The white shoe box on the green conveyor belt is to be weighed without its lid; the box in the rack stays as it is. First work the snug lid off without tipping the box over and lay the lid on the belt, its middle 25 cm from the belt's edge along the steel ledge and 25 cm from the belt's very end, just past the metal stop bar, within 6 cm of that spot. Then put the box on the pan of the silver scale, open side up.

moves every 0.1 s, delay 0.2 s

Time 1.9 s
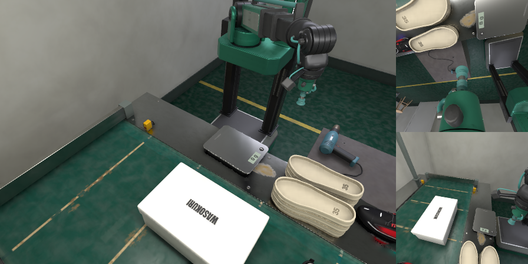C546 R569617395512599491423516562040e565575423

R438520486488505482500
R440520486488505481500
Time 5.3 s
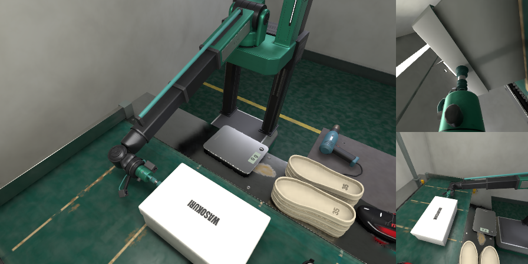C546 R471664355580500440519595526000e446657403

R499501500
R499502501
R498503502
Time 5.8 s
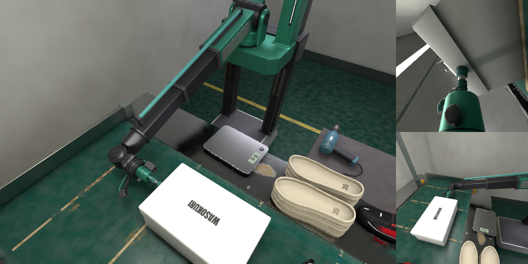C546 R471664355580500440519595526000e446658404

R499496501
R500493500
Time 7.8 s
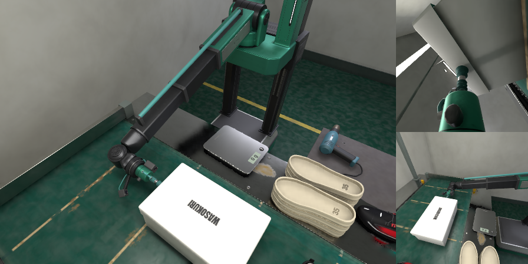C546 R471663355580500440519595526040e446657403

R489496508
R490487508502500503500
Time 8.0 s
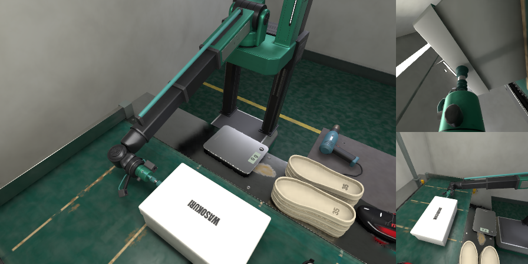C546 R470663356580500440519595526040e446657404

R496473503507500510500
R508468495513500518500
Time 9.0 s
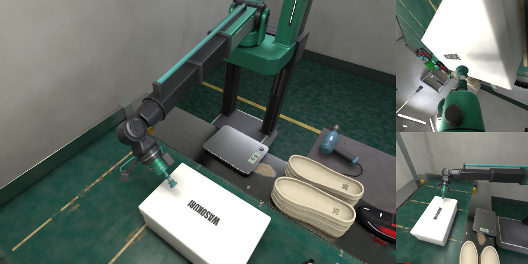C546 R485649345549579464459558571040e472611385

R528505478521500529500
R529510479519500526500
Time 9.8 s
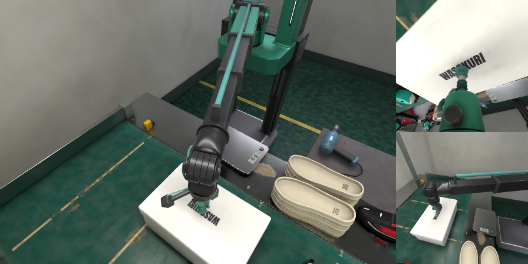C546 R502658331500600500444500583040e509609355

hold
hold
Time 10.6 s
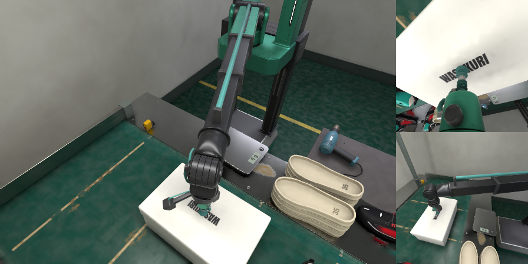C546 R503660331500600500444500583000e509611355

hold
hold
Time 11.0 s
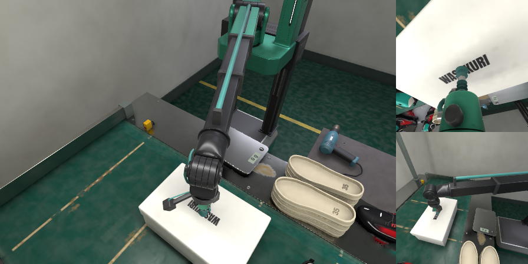C546 R503660331500600500444500583000e509611355

hold
R500494500
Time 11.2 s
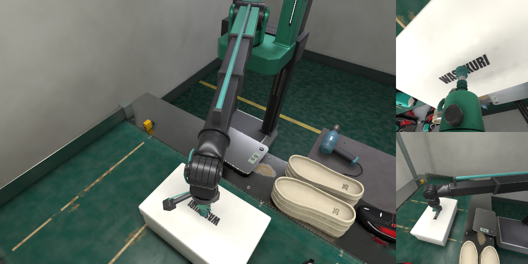C546 R503660331500600500444500583000e509611355

R500487500
R500479500
R500476500
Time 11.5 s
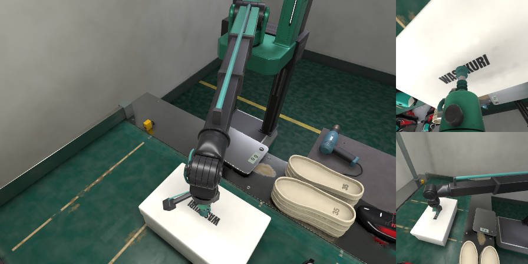C546 R503657331500600500444500583000e509609355

R499476500
R500480500
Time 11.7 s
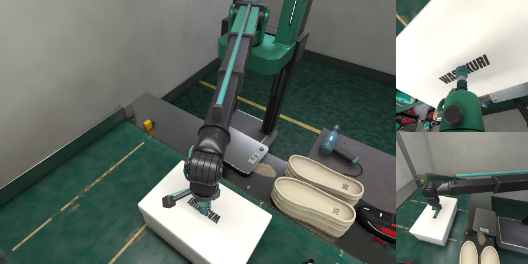C546 R503654331500600500444500583000e509605355

R500488500
hold
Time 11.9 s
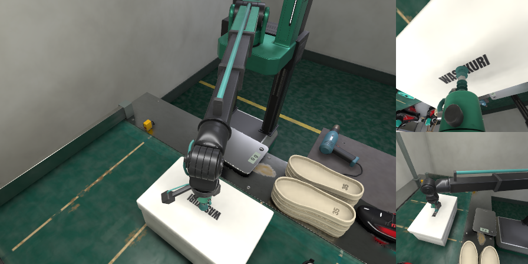C546 R503648331500600500444500583000e509601355

hold
hold
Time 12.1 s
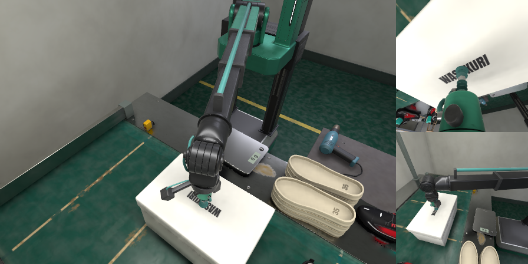C546 R503647331500600500444500583000e509600355

R489500506
R478499513
R465499520
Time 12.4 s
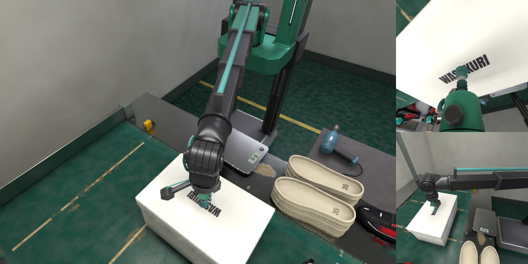C546 R502647332500600500443500582000e508600356

R457499525
R450499529
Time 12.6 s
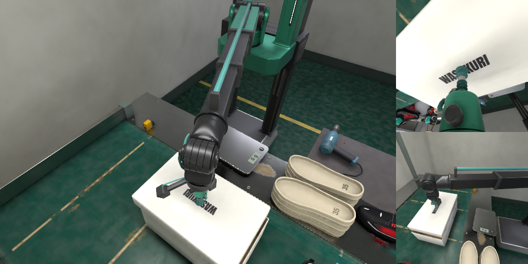C546 R497647334500600500444500583000e502600360

R445498532
R443498533
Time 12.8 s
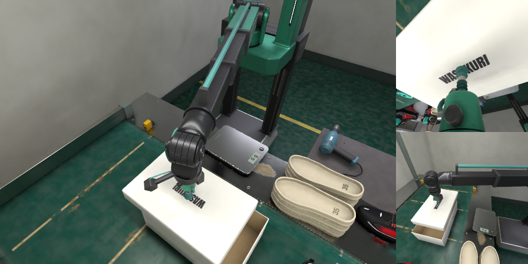C546 R487647340500600500443500582000e493600365

R443498533
R442498534
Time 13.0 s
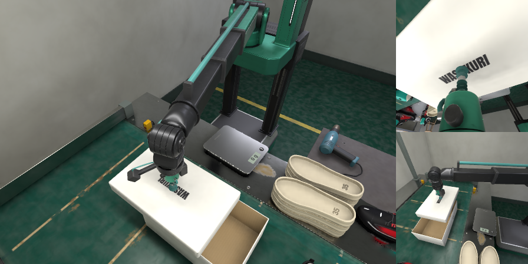C546 R476647346500600500444500583000e483599371

R442498534
R442499534
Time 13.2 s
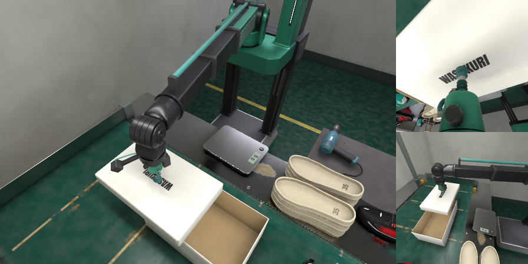C546 R464646353500600500444500583000e472599377

R442499533
R443499533
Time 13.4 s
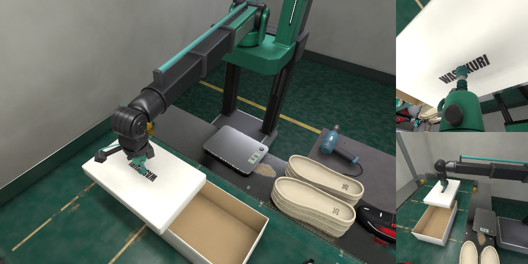C546 R449646362500600500443500582000e462599384

R443499533
R443503533
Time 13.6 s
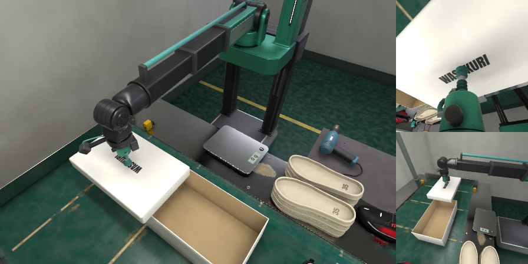C546 R441646367500600500444500583000e451599390

R446511531
R459530523
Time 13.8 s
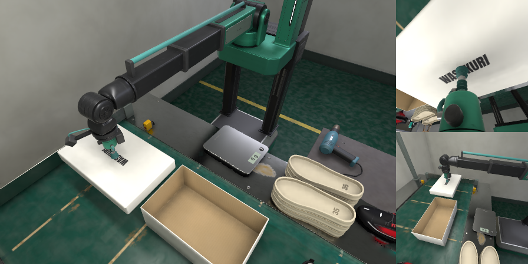C546 R426646376500600500443500582000e440599396

R472547516
R487554508
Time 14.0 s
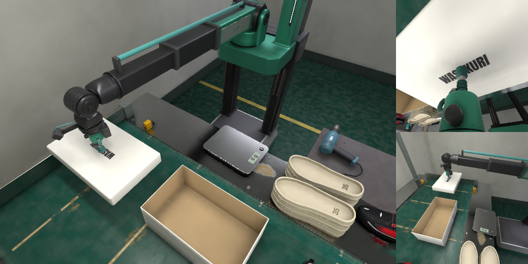C546 R418649380500600500443500582000e432603400

R496551503
R500544500
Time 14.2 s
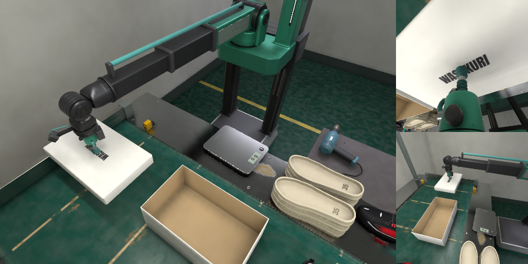C546 R413660383500600500443500582000e429613402

R500536499
R500526500
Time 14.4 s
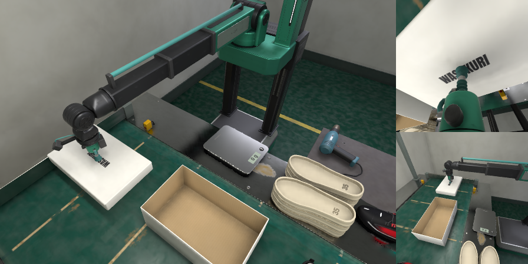C546 R413670383500600500443500582000e429622402

R500518500
R500511500
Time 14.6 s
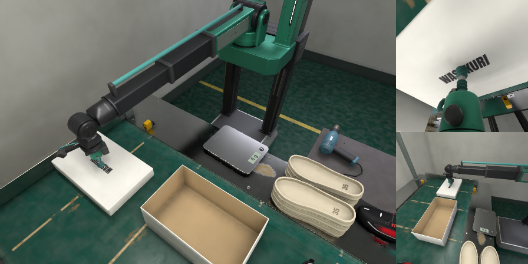C546 R413678383500600500443500582000e429627402

R500506500
R500502500
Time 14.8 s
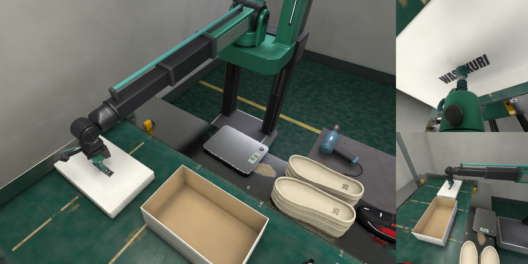C546 R413680383500600500443500582000e429630402

hold
hold
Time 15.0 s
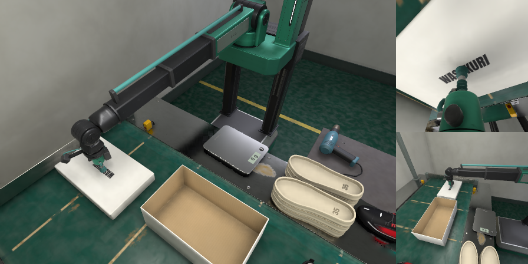C546 R413681383500600500443500583000e429630402

R500501500500500500530
hold
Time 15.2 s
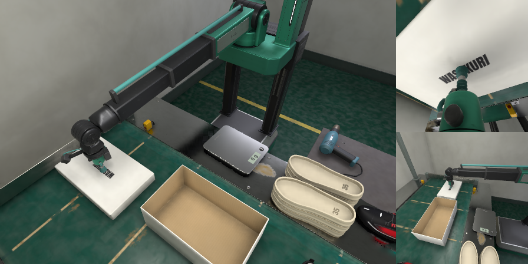C546 R413681383500600500443500583000e429630402

hold
hold
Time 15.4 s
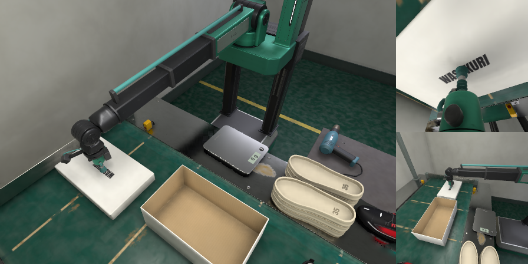C546 R413681383500600500443500583000e429630402

hold
hold
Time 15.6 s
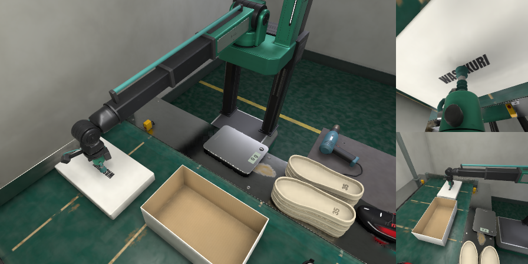C546 R413681383500600500443500583040e429630402

R500499500
R500497500
R501490500
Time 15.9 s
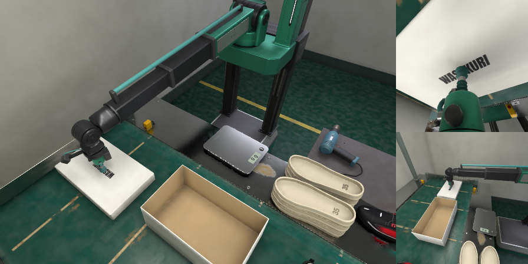C546 R413681383500600500443500583040e429630402

R502481499
R509471495500502500500
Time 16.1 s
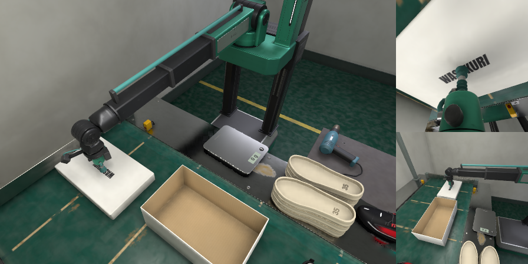C546 R413681383500600500443500583040e429629402

R520465488500504500500
R532460481500508500500
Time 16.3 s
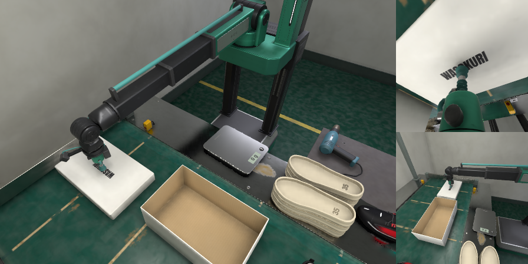C546 R414676382500600500444500583040e430624401

R541460476500513500500
R549461472500518500500
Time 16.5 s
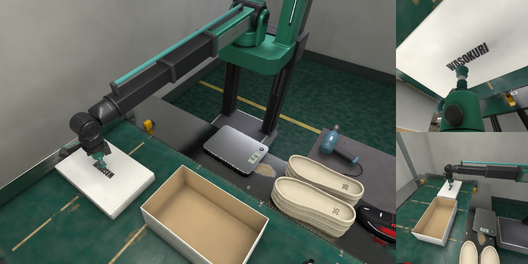C546 R418668380500600500447500585040e436617398

R554468469500521500500
R555478468500523500500
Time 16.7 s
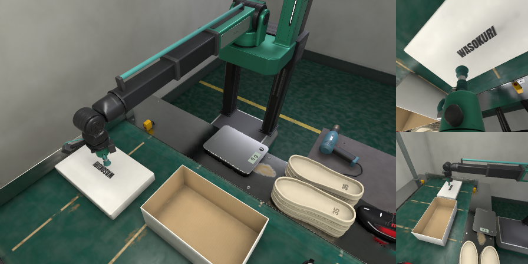C546 R427660374500600500456500590040e445610393

R558487466500524500500
R559494466500524499500
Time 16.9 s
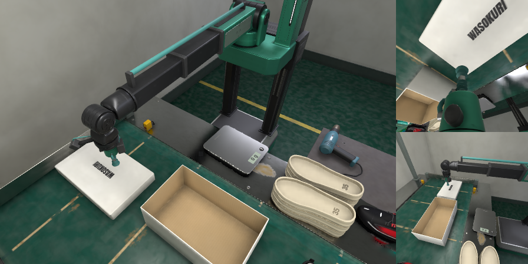C546 R439654368499600500470500595040e455605387

R560498466500525499500
R560500466500525500500
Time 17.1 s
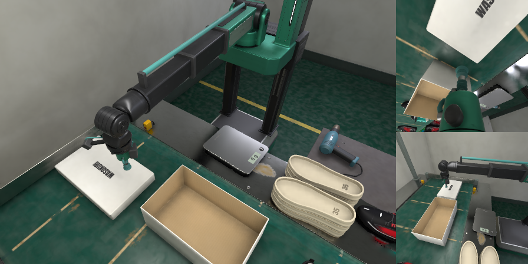C546 R451652361499600500487500599040e466604381

R560500466500523500500
R559501465499521500500
